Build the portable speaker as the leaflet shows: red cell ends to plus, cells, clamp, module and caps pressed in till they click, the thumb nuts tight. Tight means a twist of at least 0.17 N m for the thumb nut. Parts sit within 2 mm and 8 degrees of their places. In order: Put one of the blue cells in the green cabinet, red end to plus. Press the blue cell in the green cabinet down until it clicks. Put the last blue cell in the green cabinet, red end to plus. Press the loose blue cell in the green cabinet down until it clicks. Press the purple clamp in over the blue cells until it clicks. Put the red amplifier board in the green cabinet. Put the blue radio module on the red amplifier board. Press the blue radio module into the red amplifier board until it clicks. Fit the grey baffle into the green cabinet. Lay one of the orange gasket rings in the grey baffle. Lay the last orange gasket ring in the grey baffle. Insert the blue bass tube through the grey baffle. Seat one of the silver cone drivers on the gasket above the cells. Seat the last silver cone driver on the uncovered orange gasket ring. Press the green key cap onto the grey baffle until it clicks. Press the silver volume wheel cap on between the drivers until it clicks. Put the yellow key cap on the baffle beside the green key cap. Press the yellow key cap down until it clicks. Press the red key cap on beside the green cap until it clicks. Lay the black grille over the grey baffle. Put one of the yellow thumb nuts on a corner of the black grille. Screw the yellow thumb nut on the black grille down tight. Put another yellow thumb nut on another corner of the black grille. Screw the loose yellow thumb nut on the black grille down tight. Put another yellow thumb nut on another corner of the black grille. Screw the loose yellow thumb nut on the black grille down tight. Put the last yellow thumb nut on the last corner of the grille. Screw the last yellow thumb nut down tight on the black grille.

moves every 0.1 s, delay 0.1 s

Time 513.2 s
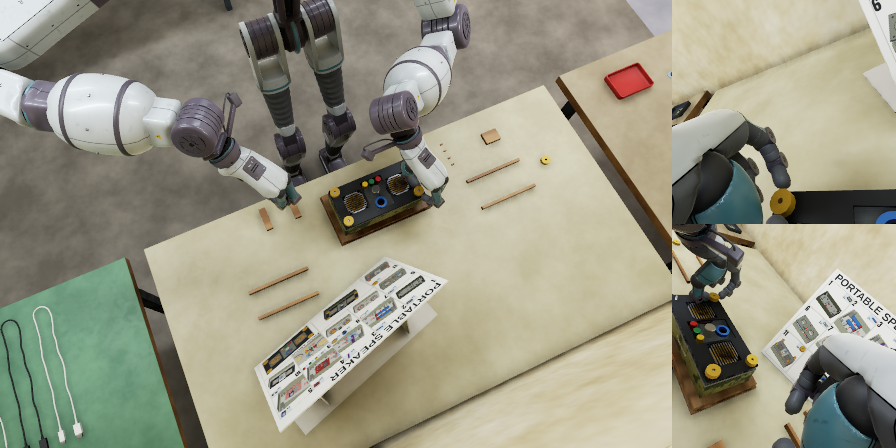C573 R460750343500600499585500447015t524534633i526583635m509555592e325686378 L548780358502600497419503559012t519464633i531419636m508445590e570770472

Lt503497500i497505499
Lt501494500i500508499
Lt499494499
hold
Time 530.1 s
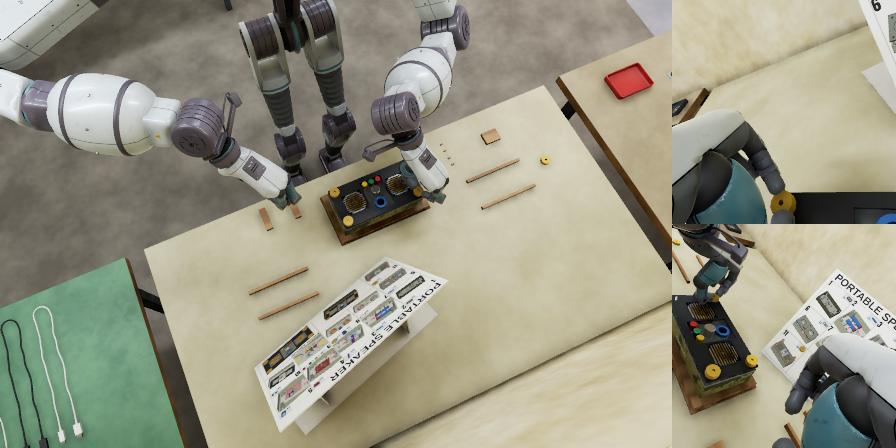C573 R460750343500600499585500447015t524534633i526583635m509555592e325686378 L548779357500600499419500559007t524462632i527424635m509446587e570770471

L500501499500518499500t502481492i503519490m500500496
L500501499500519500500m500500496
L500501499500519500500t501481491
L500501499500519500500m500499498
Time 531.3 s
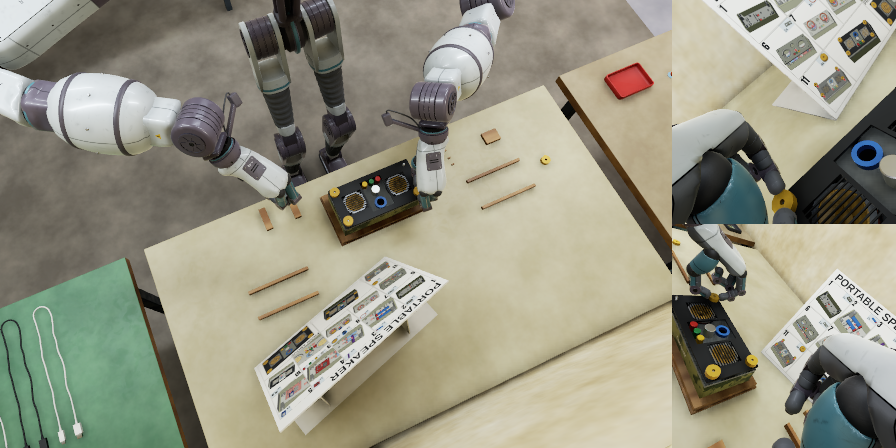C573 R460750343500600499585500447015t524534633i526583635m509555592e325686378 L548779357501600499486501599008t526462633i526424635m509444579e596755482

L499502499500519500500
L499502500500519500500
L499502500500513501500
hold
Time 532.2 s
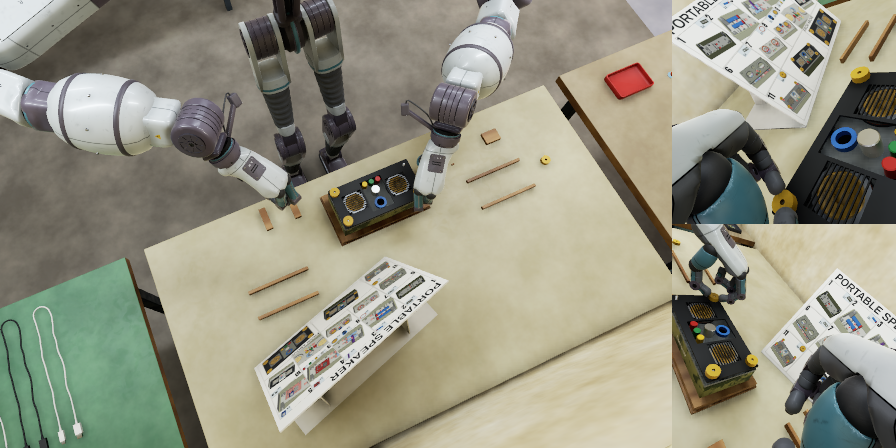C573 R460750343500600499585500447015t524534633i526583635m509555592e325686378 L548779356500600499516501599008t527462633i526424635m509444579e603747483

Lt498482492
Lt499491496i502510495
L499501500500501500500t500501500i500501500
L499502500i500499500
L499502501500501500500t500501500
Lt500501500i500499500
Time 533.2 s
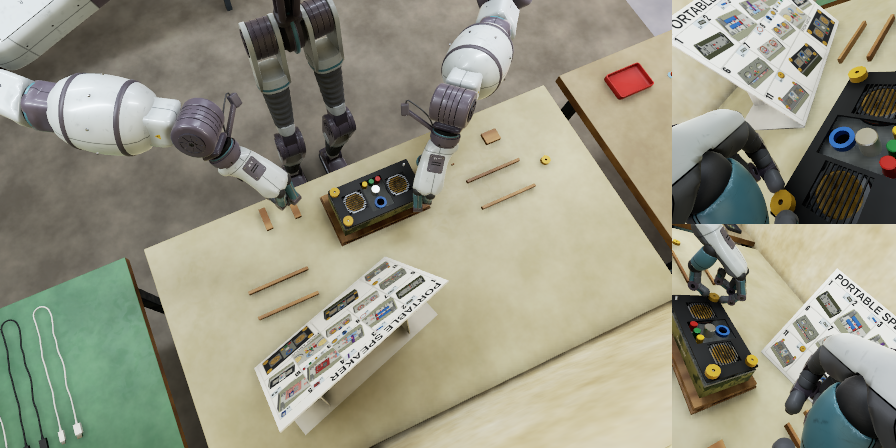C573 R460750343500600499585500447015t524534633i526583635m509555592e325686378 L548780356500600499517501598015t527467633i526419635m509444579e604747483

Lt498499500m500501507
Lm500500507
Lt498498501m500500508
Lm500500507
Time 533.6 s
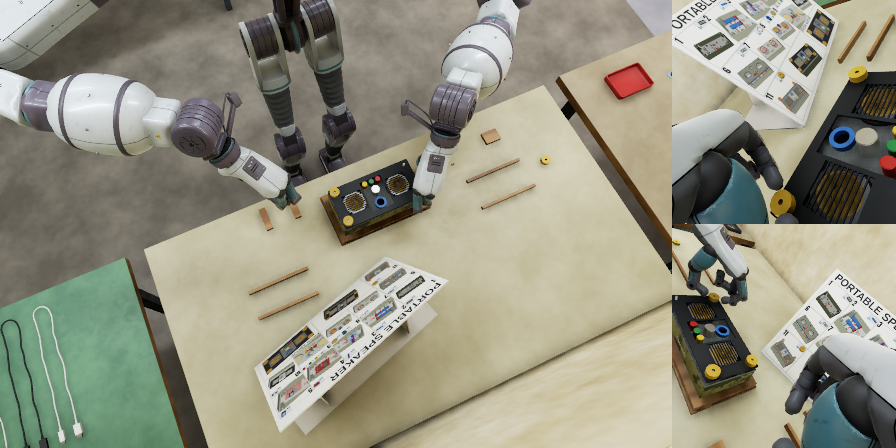C573 R460750343500600499585500447015t524534633i526583635m509555592e325686378 L548779356500600499517501598016t526467633i526417635m509445585e604747483

L500499500i500501500m500501506
Lt499500500
hold
hold
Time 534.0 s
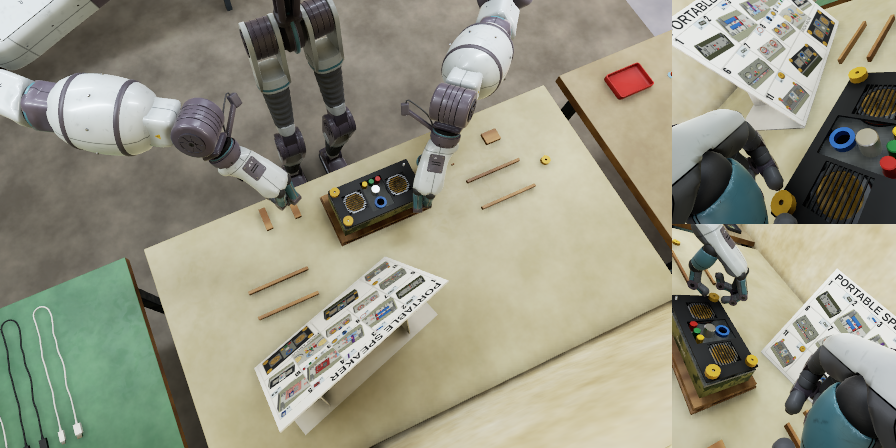C573 R460750343500600499585500447015t524534633i526583635m509555592e325686378 L548779356500600499517501598014t525466633i526418635m509446592e604747483

L501494501
L504488502
L515488505
L529493509500499500500
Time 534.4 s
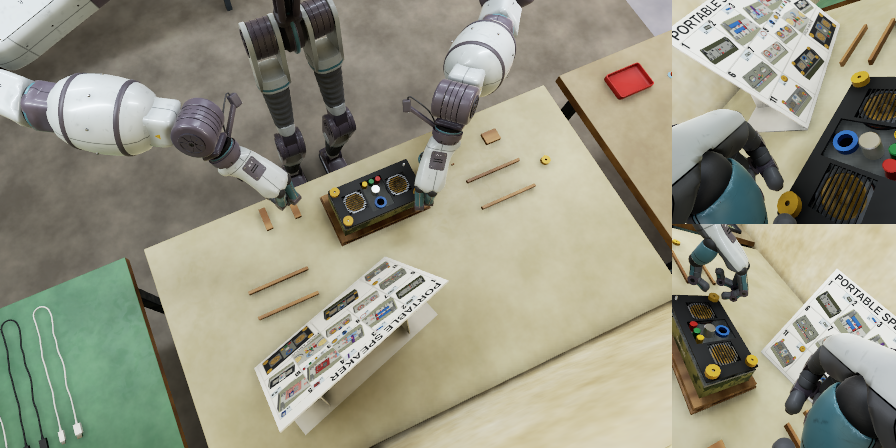C573 R460750343500600499585500447015t524534633i526583635m509555592e325686378 L551776357500600499517501598014t524466633i526418635m509446592e606745484

L540499512500495500500
L547504515500490500500
L549507516500487500500
L549507516500486500500
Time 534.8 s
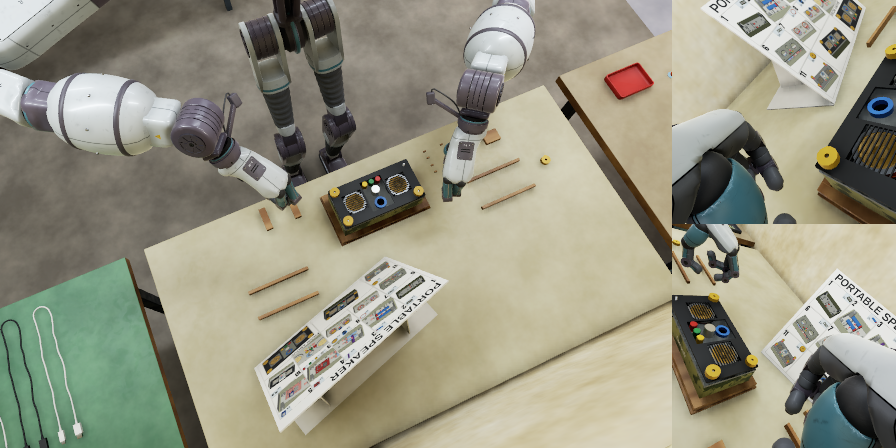C573 R460750343500600499585500447015t524534633i526583635m509555592e325686378 L567776363500600499507501600014t524466633i526418635m509446592e611740493

L548508516500486500500
L548508516500485500500
L548508515500485500500
L548508515500484499500
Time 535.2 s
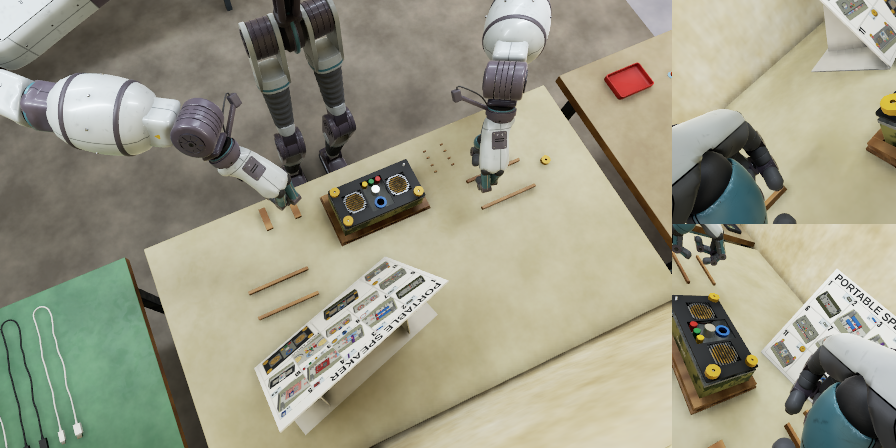C573 R460750343500600499585500447015t524534633i526583635m509555592e325686378 L590779371499600499483501599014t524466633i526418635m509446592e615732509

L549508516500484499500
L548508516500484499500
L548508516500484500500
L548509516501485500500
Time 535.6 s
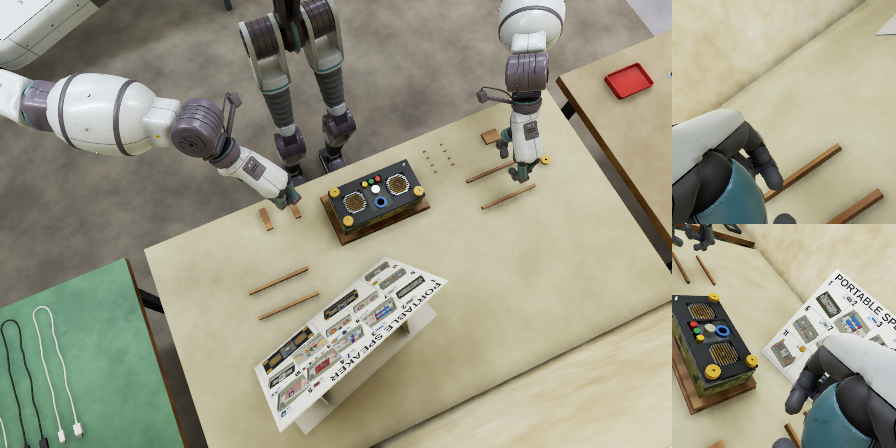C573 R460750343500600499585500447015t524534633i526583635m509555592e325686378 L611783378499600499460501592014t524466633i526418635m509446592e616727518

L549508515501486499500e504488513
L548507515500486499500
L543507514500488499500
L535506512500491499500
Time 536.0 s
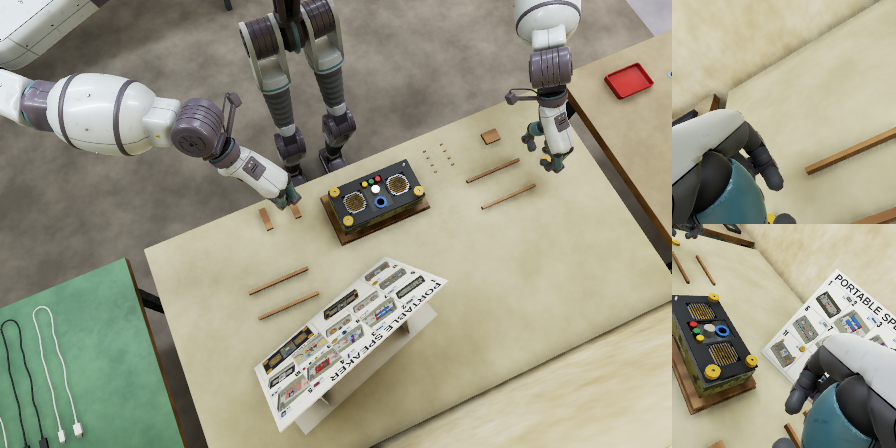C573 R460750343500600499585500447015t524534633i526583635m509555592e325686378 L631786385499600499442500582014t524466633i526418635m509446592e617723523

L526504509500494499500
L519503506500496499500
L510502503
hold
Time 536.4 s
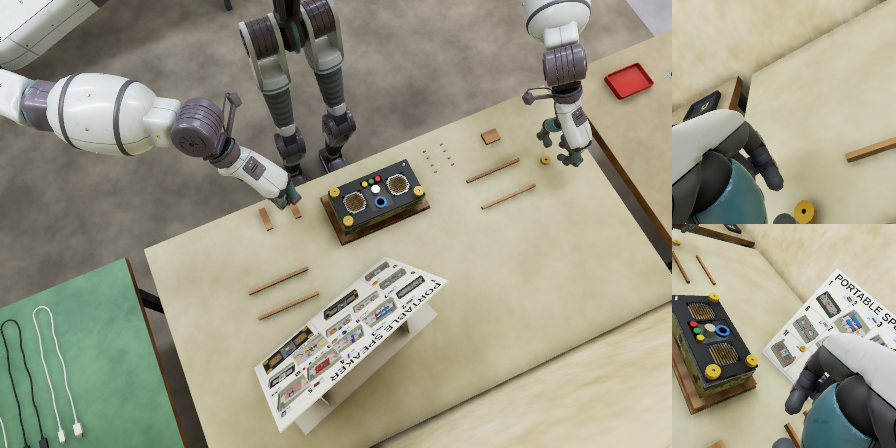C573 R460750343500600499585500447015t524534633i526583635m509555592e325686378 L640787388500600499437501578014t524466633i526418635m509446592e617721525

hold
hold
L496508497
L493517494
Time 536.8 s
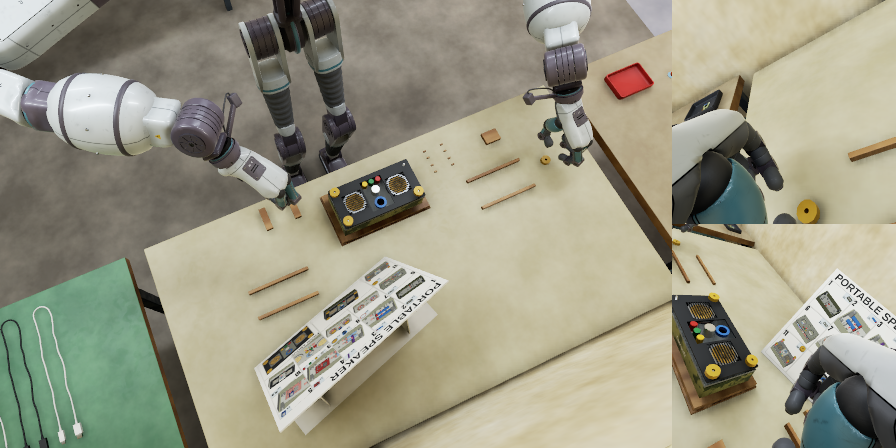C573 R460750343500600499585500447015t524534633i526583635m509555592e325686378 L640788388500600499437501578014t524466633i526418635m509446592e616722524

L494523495501499500500
L498522497
L499516499
L499509501
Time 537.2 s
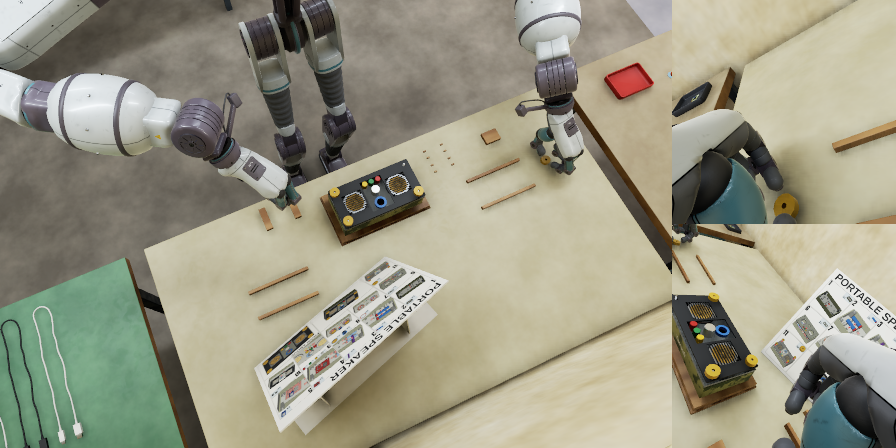C573 R460750343500600499585500447015t524534633i526583635m509555592e325686378 L638797386500600500437500577014t524466633i526418635m509446592e614728522

hold
hold
hold
hold
Lt500497500i500504500
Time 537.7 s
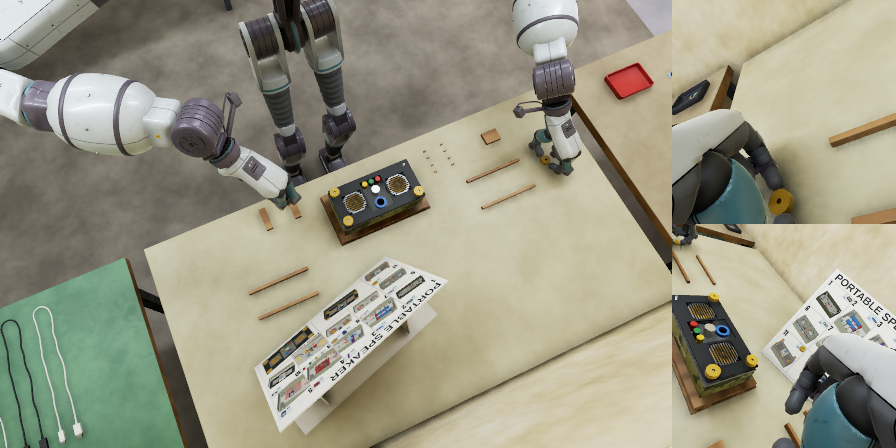C573 R460750343500600499585500447015t524534633i526583635m509555592e325686378 L638798387500600500437500577014t524466633i526418635m509446592e613729522

Lt500496500i500505500
Lt500496500i501505500
Lt500499500i500502500
Lt500500499i500502499
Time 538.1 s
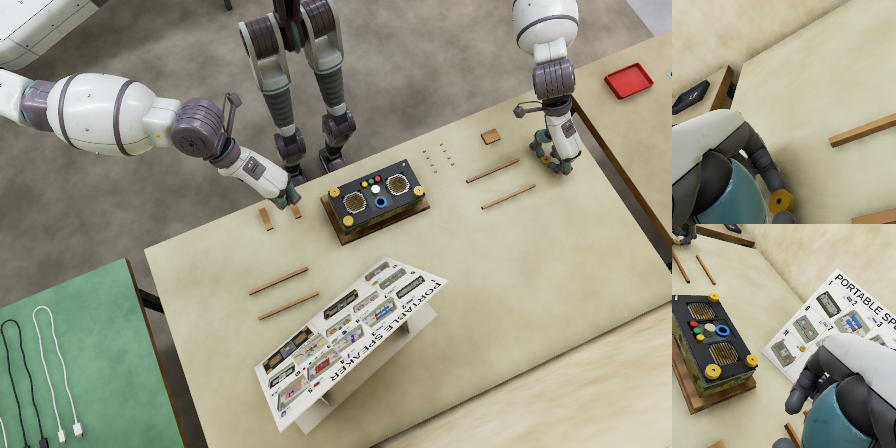C573 R460750343500600499585500447015t524534633i526583635m509555592e325686378 L638798387500600500437500577009t524464634i526422636m509446592e613729522

Lt500499498i500503498m500500496
hold
Lt500497499i500503499m500500496
Lm500500496
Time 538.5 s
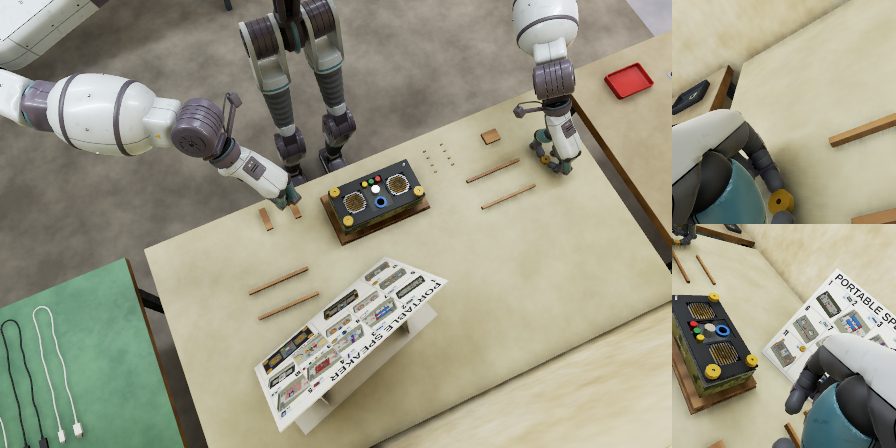C573 R460750343500600499585500447015t524534633i526583635m509555592e325686378 L638798387500600500437500577009t524464632i526423635m509446588e613729522

L500497500m500500496
L499491500t501497499i501503499m500500496
L492485499m500500496
L480482498
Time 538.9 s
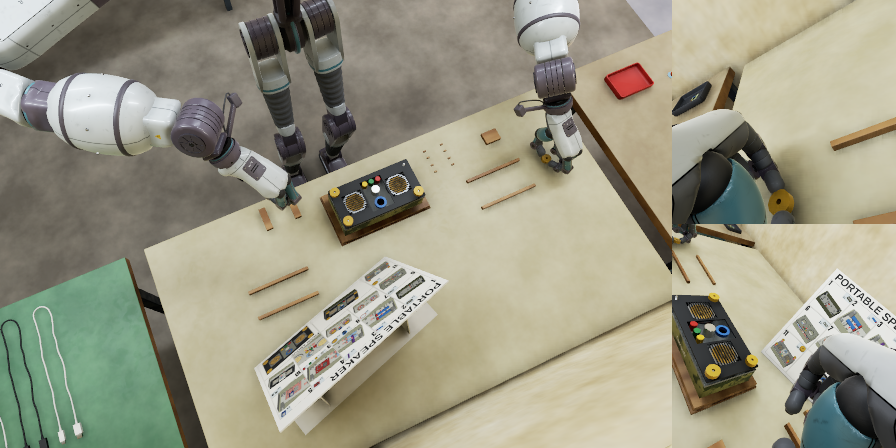C573 R460750343500600499585500447015t524534633i526583635m509555592e325686378 L637794386500600500437500577009t524464633i527423635m509446583e614728522

L468483497m500499498
L458485496
L452487496e495511495
L450489496e493513492
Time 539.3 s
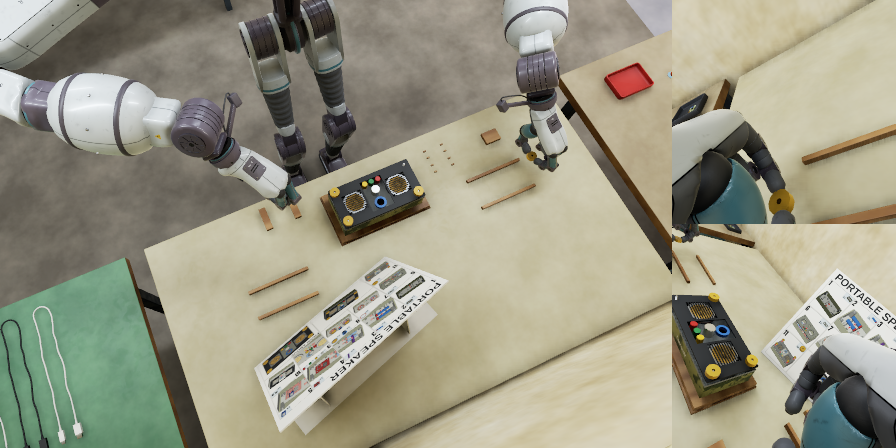C573 R460750343500600499585500447015t524534633i526583635m509555592e325686378 L620788385500600499437501577009t525463633i527423635m509445581e612731521

L450490495
L451489495
L451492497
L451490496
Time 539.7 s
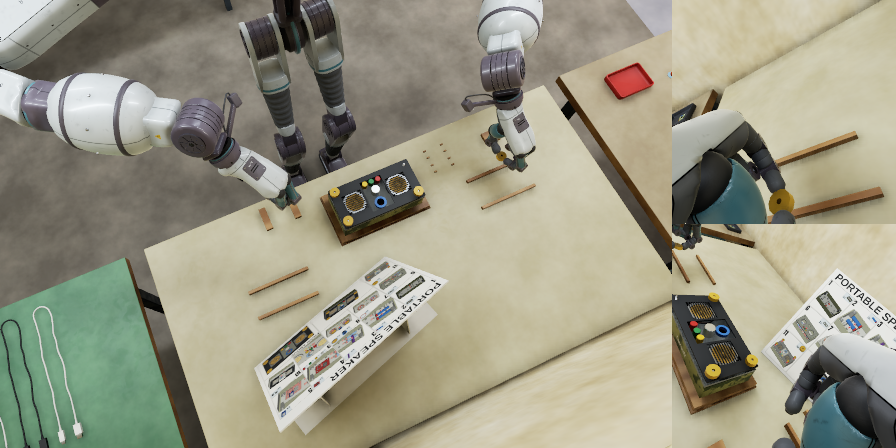C573 R460750343500600500585500447015t524534633i526583635m509555592e325686378 L598784383500600499437501577009t525463633i527423635m509445581e607739517

L451489495
L451489495
L451489495e485521476
L451490495e484521474
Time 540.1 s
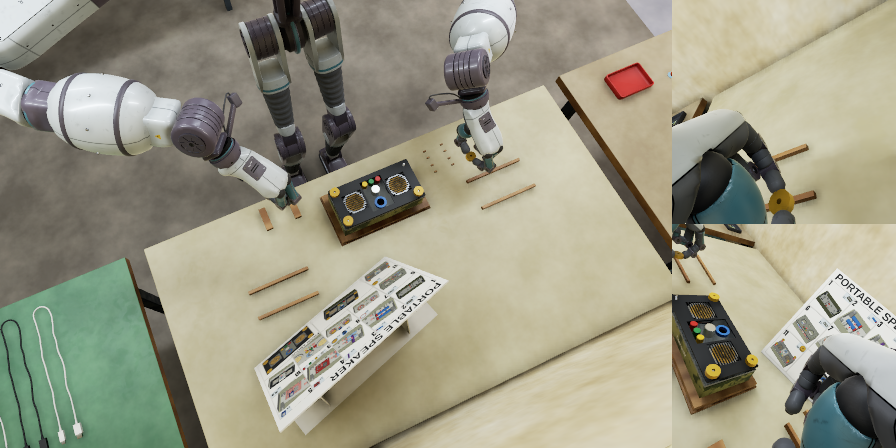C573 R460750343500600499585500447015t524534633i526583635m509555592e325686378 L580779380500600499437501577009t525463633i527423635m509445581e602747510

L451490496
L450490496
L451489495500501500500
L451491496
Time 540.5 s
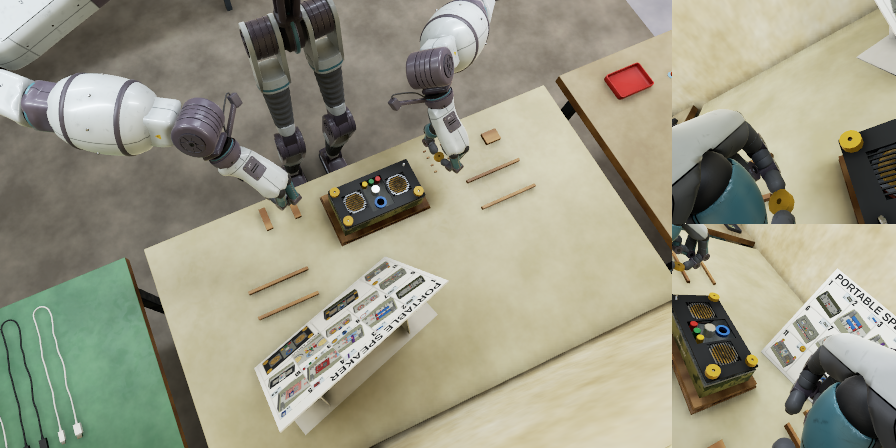C573 R460750343499600499585500447015t524534633i526583635m509555592e325686378 L558775378500600499437501577009t525463633i527423635m509445581e593756498

L456494496e477517471
L463499497
L476504497
L489509499
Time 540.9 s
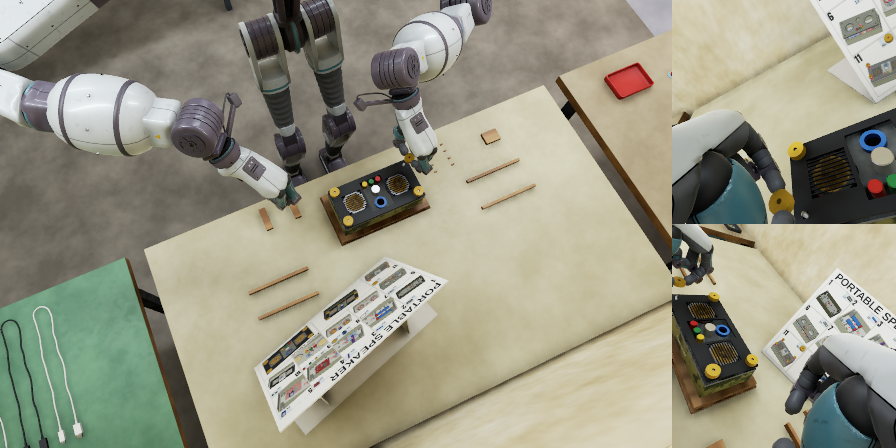C573 R460750343500600499585500447015t524534633i526583635m509555592e325686378 L540774376500600499437501578009t525463633i527423635m509445581e582765486

L498509500
hold
L500501500
hold
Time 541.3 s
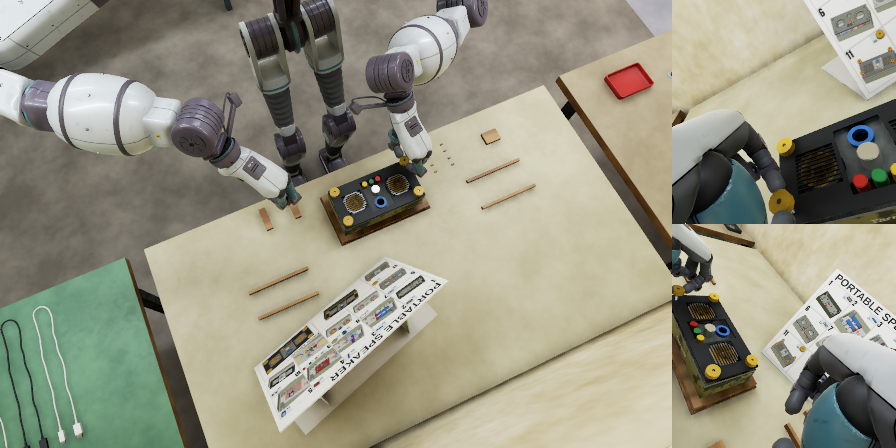C573 R460750343500600499585500447015t524534633i526583635m509555592e325686378 L539776376500600499437501578009t525463633i527423635m509445581e581766486

hold
hold
L501502500500500499500
L501503500499500498500
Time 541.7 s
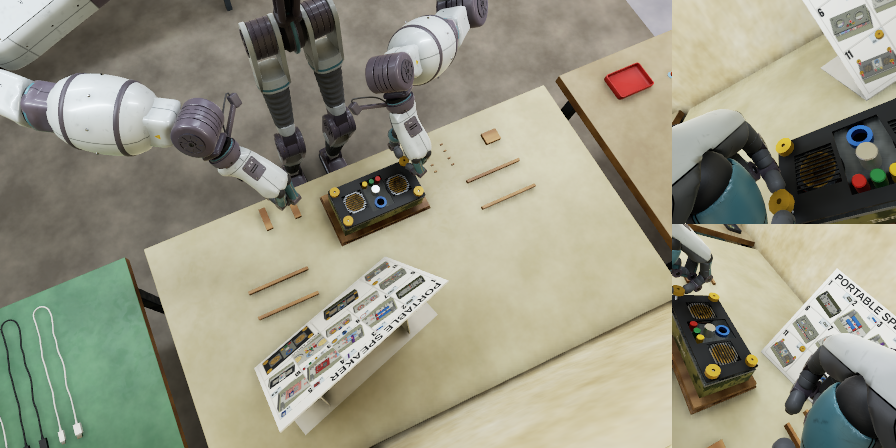C573 R460750343500600499585500447015t524534633i526583635m509555592e325686378 L539776376501600499437501578009t525463633i527423635m509445581e581766487

L500503500499500498500
hold
L500502500
L500503500
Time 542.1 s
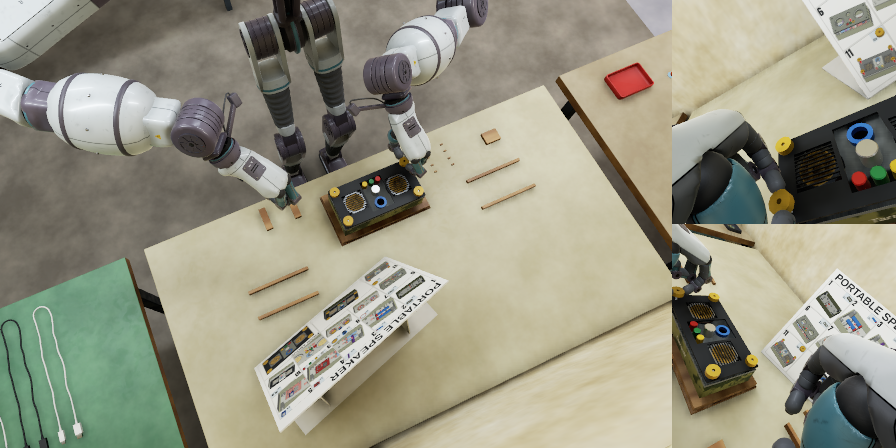C573 R460750343500600499585500447015t524534633i526583635m509555592e325686378 L540777376503600499437503578009t525463633i527423635m509445581e581766487

L500504500
L500504500
L500504500
L500503500
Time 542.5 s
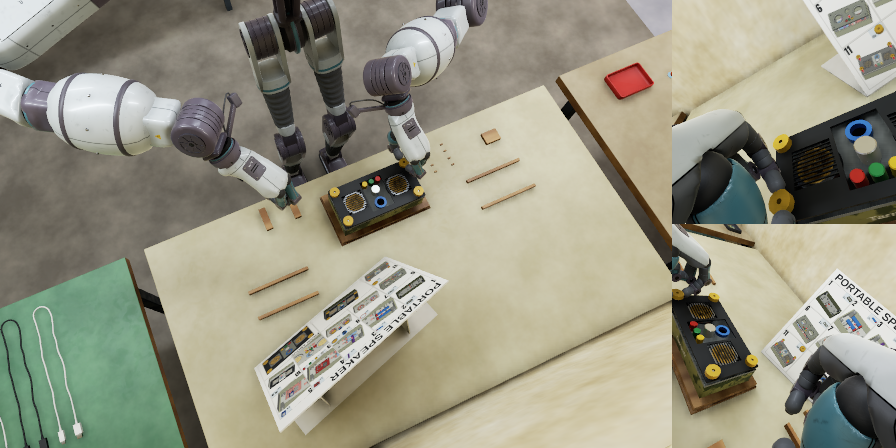C573 R460750343500600499585500447015t524534633i526583635m509555592e325686378 L540779376503600499437503578009t525463633i527423635m509445581e581766488

L500502501
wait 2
Lt500496499m500500501
Lt500500499i500498500m500500502
Lt500503500i500495500m500500503
Lt501503500m500500503
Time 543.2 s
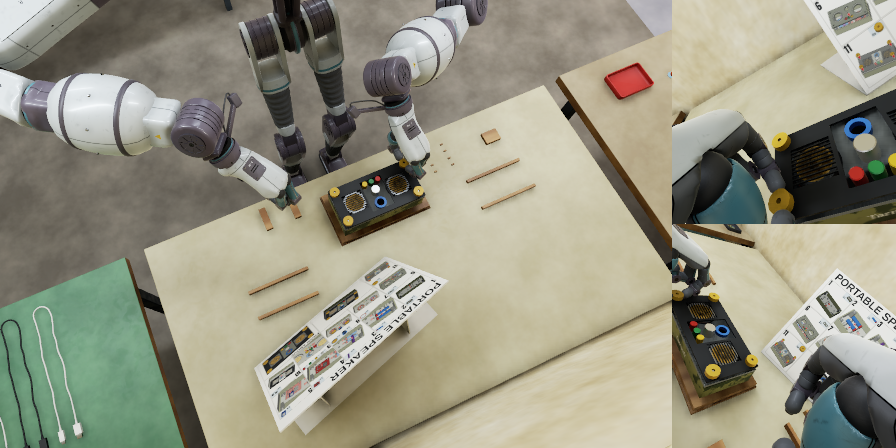C573 R460750343500600499585500447015t524534633i526583635m509555592e325686378 L540780376502600499437503578009t524463632i527422635m509445582e581766488

Li499498500m500500503
Lt502501500m500500503
hold
Lt501499500i500501500m500500502
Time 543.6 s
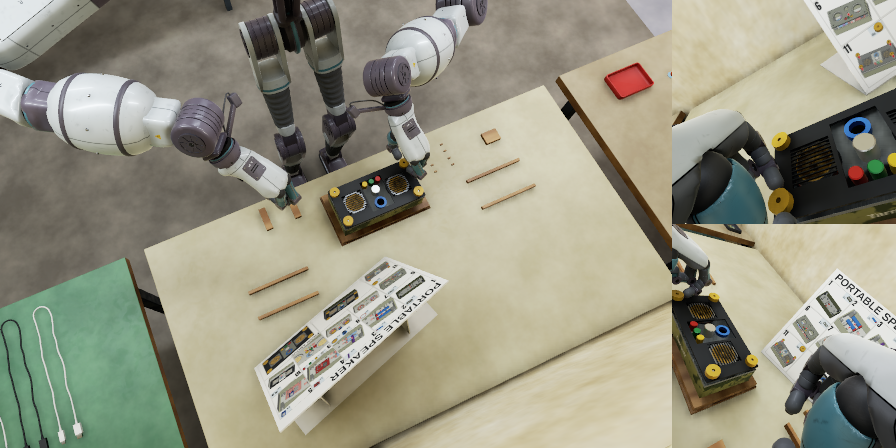C573 R460750343500600499585500447015t524534633i526583635m509555592e325686378 L540780376503600499437503578014t526466632i526418635m509445587e581766489

Lt500497500i500505500
Lt500494499i501507499m500500502
Lt499494499i501507499
Li501506498
Lt497496499i502505498
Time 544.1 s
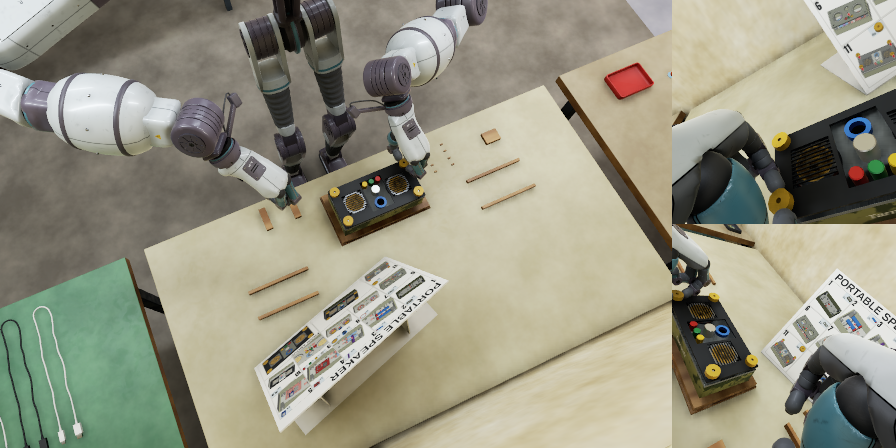C573 R460750343500600499585500447015t524534633i526583635m509555592e325686378 L540780376503600499437503578009t526463632i526422635m509445589e581766488

Lt496495499i504505498
Lt494495499i505506498
Lt494494499i505507498m500500501
Lt494493498i505508498
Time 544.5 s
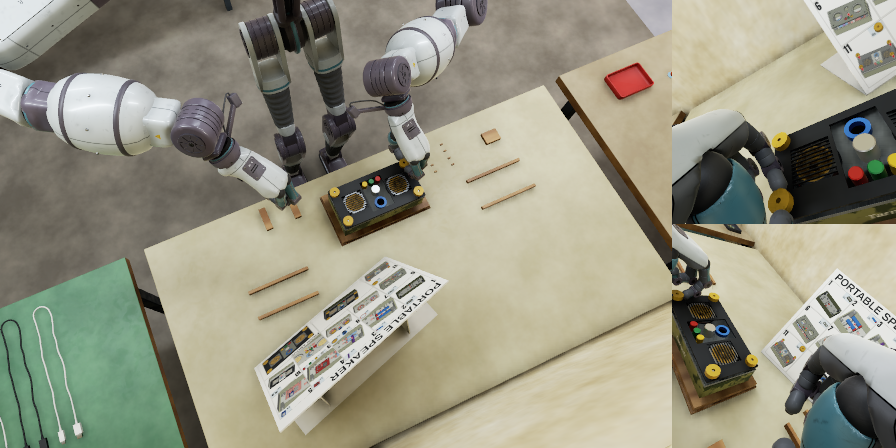C573 R460750343500600499585500447015t524534633i526583635m509555592e325686378 L539779376503600499437503578008t522462633i530423635m509445589e581766488

Lt495492498i504508498
Lt497492499i503508498
Lt496497500i503503500
Lt496500500i503499500
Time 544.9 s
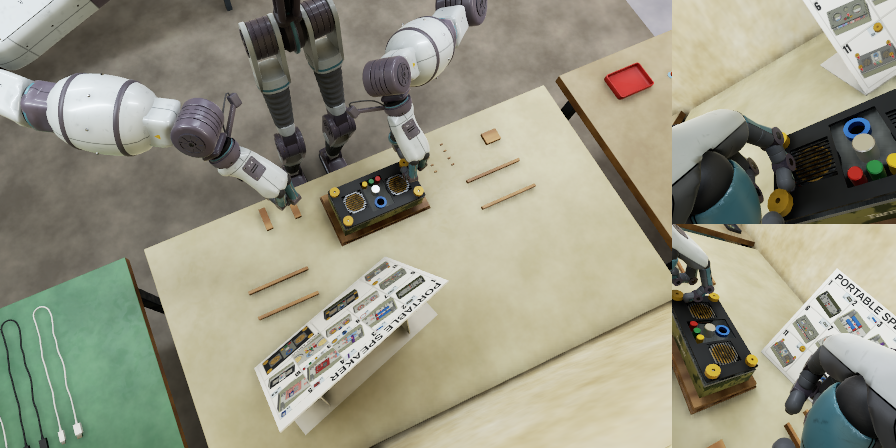C573 R460750343500600499585500447015t524534633i526583635m509555592e325686378 L539779376503600499437503578002t513458633i539428635m509445590e581766488

Lt495503500i502497500
Lt498504500i501496500
Lt505505500i496494500
Lt512505500i489493500
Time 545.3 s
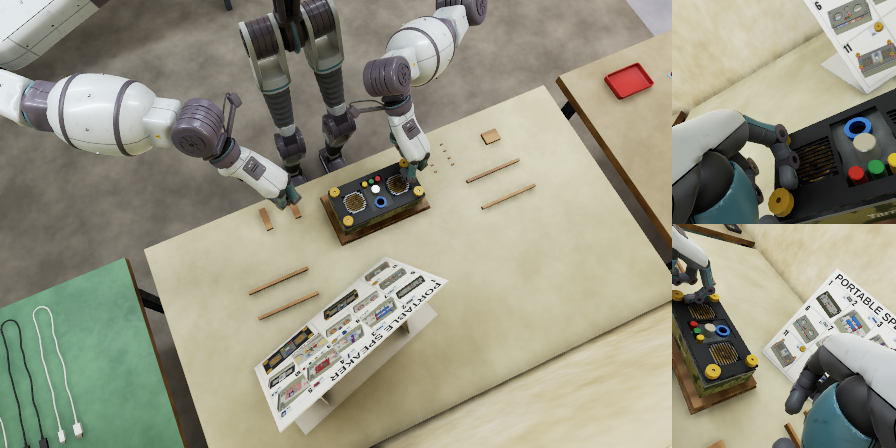C573 R460750343500600499585500447015t524534633i526583635m509555592e325686378 L540780376503600499437503578005t508460633i541425635m509445590e581766488

Lt516504500i486495500
Li489498499
Lt506499499i495503499
Lt502495499i500506499
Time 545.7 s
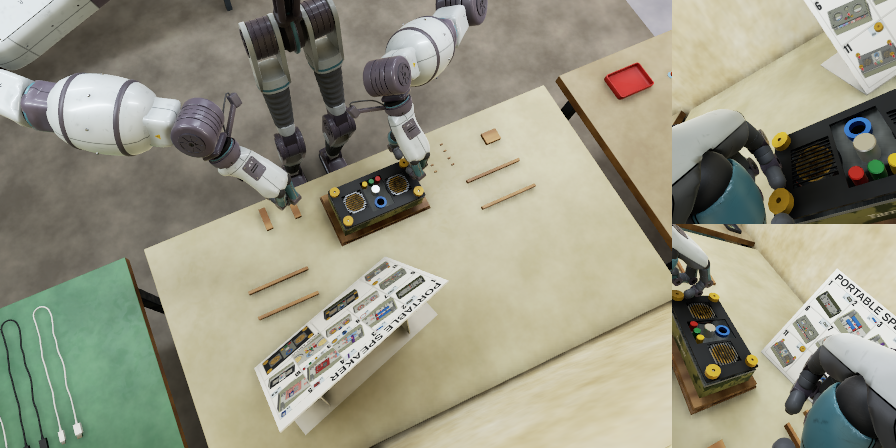C573 R460750343500600499585500447015t524534633i526583635m509555592e325686378 L540780376503600499437503578014t525466633i526418635m509445590e581766488

Lt501493499i501508499
Lt499495499
Lt498496499i501505498
Lt497496499i503505498
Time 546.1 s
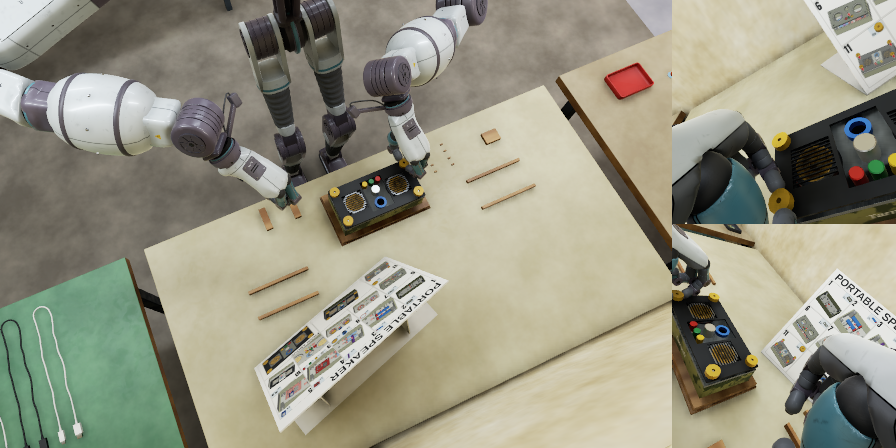C573 R460750343500600499585500447015t524534633i526583635m509555592e325686378 L540779376503600499437503578009t526463632i526422635m509445590e581766488

L500501500t495495499i504506498
Lt494494498i505506498
Lt494493498i506507498
Lt494493499i505508498
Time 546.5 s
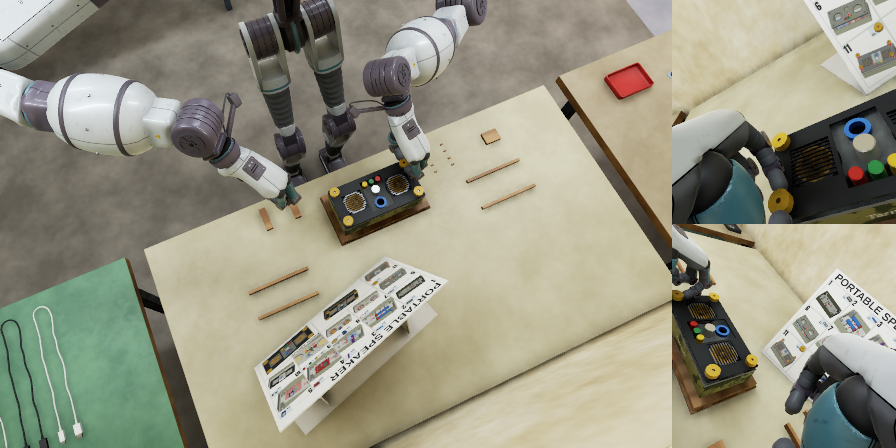C573 R460750343500600499585500447015t524534633i526583635m509555592e325686378 L539780376503600499437503578007t519461632i532423635m509445590e581766488

Lt496492499i504508498
hold
Lt497499500i503501500
Lt496502500i503497500
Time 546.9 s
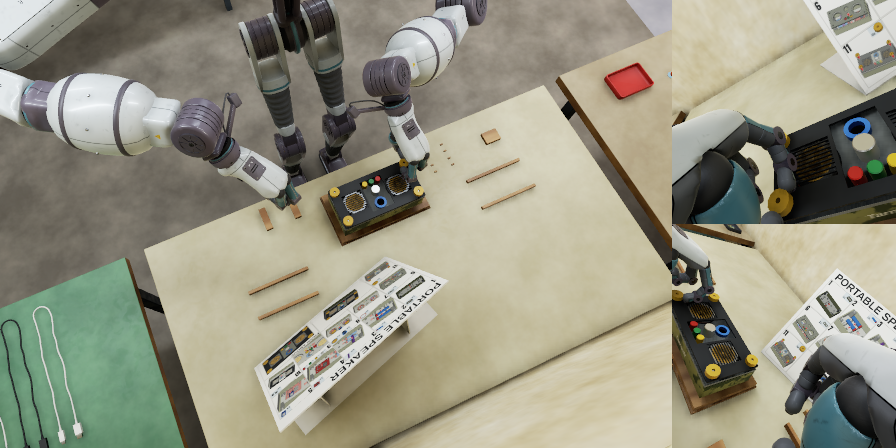C573 R460750343500600499585500447015t524534633i526583635m509555592e325686378 L539780376503600499437503578002t513458633i539428635m509445590e581766488

Lt496503500
Lt501504500i498495500
Lt509505500i492494500
Lt515505500i487494500
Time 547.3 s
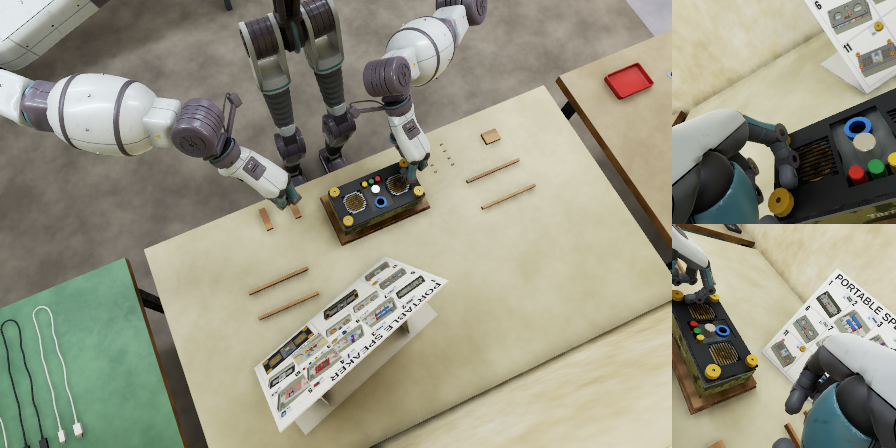C573 R460750343500600499585500447015t524534633i526583635m509555592e325686378 L540780376503600499437503578006t509461633i541424635m509445590e581766489

Lt514504500i487496500
Lt509500500i493500500
Lt503497499i498505499
Lt501494499i501508499
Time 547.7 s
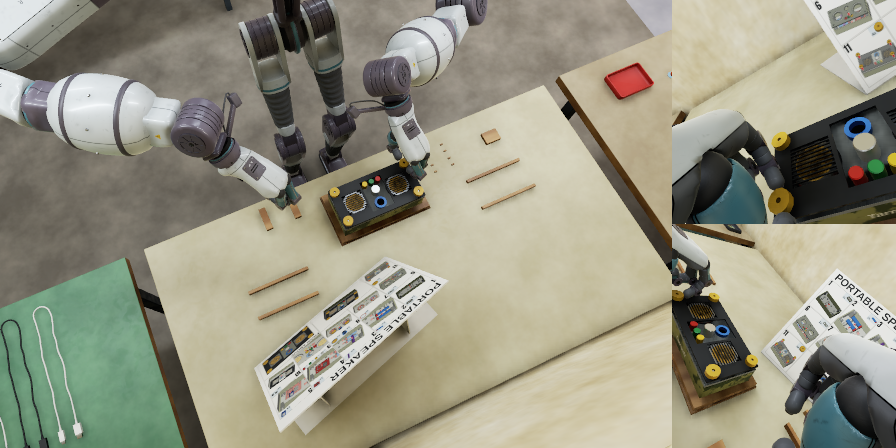C573 R460750343500600499585500447015t524534633i526583635m509555592e325686378 L540780376503600499437503578013t526465633i526419635m509445590e581766489

Lt499494499i501507499
Lt498495499
Lt497495498i502505498
L500500500t496495498i504506498
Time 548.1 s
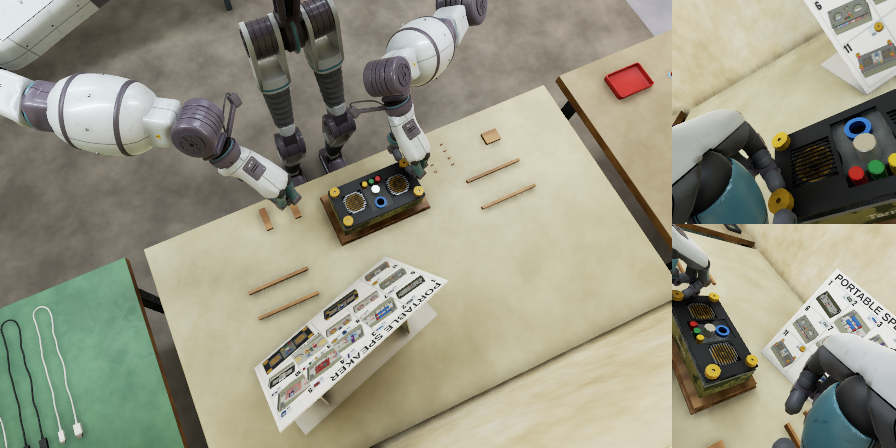C573 R460750343500600499585500447015t524534633i526583635m509555592e325686378 L540780376503600499437503578009t526463633i527422635m509445590e581766489

Lt495495498i505506498
Lt494494499i505507498
Lt494493499i504507498
Lt495492499i504508498
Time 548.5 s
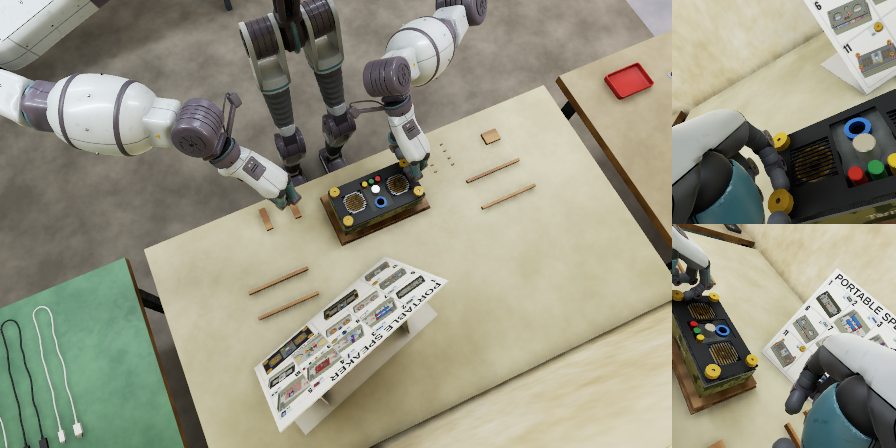C573 R460750343500600499585500447015t524534633i526583635m509555592e325686378 L539780376503600499437503578006t518461633i534424635m509445590e581766488

Lt497492498
Lt496498500i503502500
Lt496501500i503499500
Lt496502500i503497500
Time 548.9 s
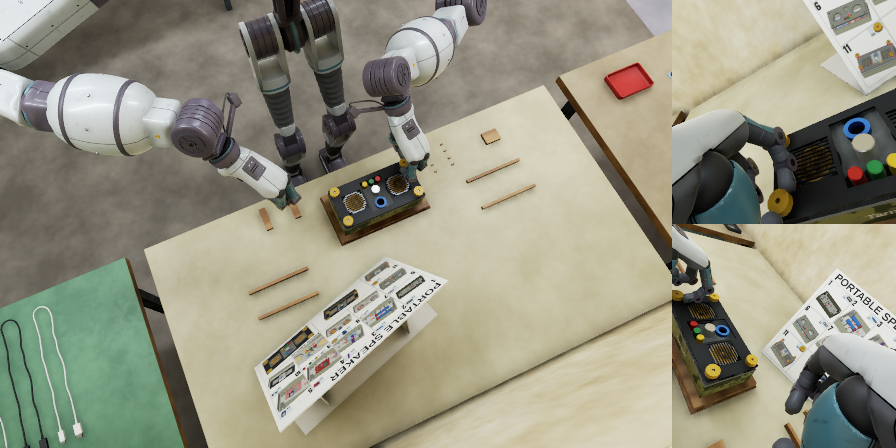C573 R460750343500600499585500447015t524534633i526583635m509555592e325686378 L539780376503600499437503578002t512458633i539428635m509445590e581766488

Lt500504500i501496500
Lt507505500i495494500
Lt513505500i488493500
Lt515504500i486495500
